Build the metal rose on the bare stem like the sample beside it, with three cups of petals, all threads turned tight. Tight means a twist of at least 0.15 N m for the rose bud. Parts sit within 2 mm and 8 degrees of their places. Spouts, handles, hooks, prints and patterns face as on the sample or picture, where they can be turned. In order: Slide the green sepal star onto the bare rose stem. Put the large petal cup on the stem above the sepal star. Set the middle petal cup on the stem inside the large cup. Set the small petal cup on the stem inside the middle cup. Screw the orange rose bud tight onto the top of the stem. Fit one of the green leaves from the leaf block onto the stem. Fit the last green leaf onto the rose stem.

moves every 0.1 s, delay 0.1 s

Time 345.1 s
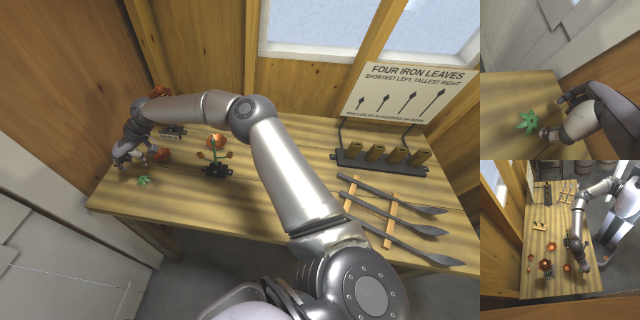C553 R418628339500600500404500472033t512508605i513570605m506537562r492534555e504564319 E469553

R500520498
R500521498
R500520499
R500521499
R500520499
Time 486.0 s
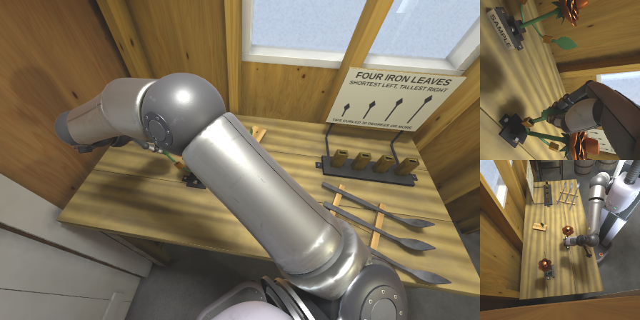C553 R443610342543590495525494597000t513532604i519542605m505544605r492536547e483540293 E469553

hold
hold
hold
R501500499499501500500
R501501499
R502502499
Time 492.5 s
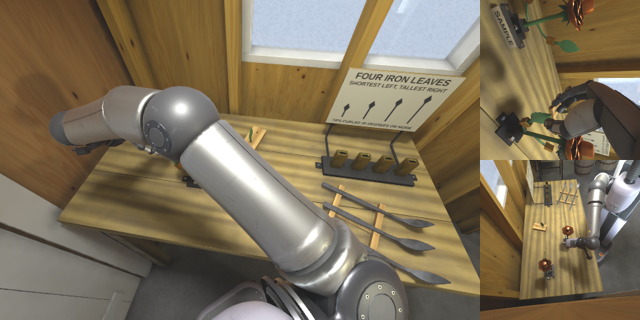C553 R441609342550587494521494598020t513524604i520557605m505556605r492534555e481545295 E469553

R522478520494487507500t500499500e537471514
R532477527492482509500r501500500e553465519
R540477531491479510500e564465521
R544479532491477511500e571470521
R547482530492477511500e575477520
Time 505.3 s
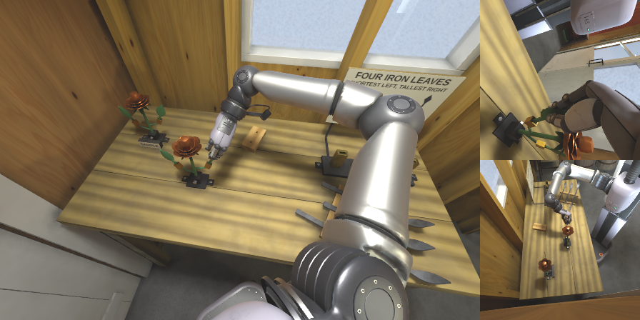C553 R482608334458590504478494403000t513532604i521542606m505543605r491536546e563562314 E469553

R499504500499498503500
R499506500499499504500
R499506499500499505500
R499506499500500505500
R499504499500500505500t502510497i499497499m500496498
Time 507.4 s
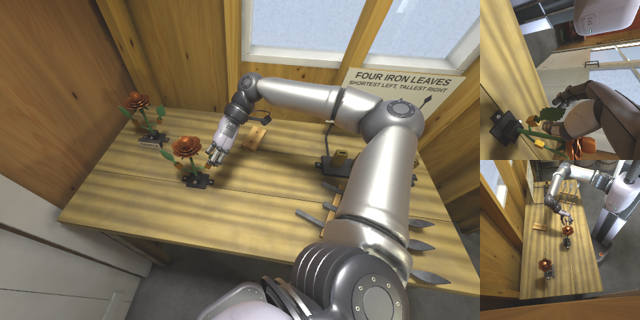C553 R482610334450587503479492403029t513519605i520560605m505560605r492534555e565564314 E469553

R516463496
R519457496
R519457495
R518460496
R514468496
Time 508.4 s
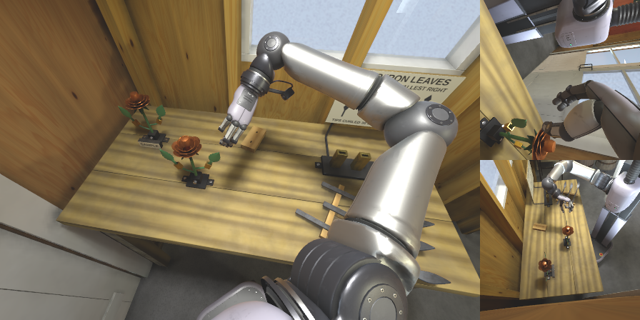C553 R491588332450587503479492403029t513518605i520561605m505560605r491534555e571561309 E469553

hold
hold
hold
hold
hold
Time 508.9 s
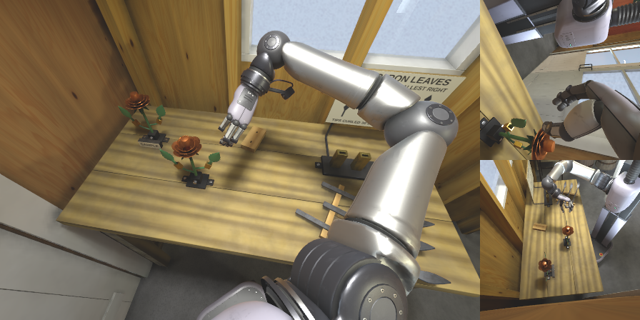C553 R492588332450587503479492403029t513518605i520561605m505560605r491534555e571561309 E469553

hold
hold
hold
hold
hold
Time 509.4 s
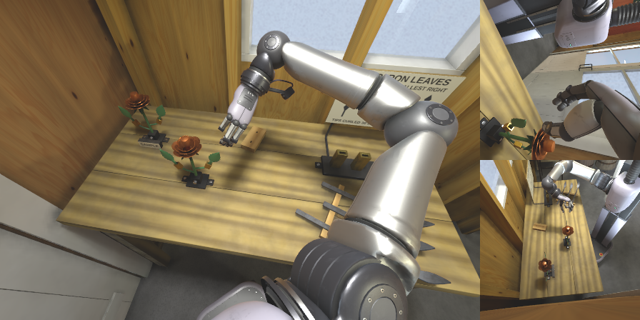C553 R492588332450587503479492403029t513518605i520561605m505560605r491534555e571561309 E469553

done
